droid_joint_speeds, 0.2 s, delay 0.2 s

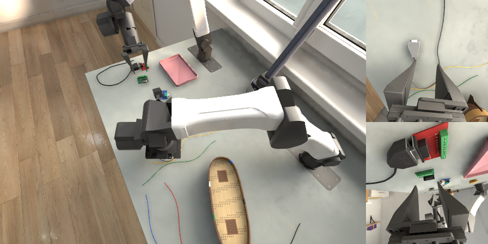R joints -23 16 108 65 47 -102, 371 -341 43, 16 68 -72, -97 24 2, 48. L joints 32 54 47 79 72 89, 423 -37 51, -16 -27 -95, -84 54 -1, 49. Camera 526 207 558, -29 -41 -87, -84 55 2

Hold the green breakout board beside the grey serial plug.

[0.00, 0.00, 0.00, 0.00, 0.00, 0.00, 0.36, 0.05, 0.24, -0.32, 0.02, -0.14, 0.30, 0.34]
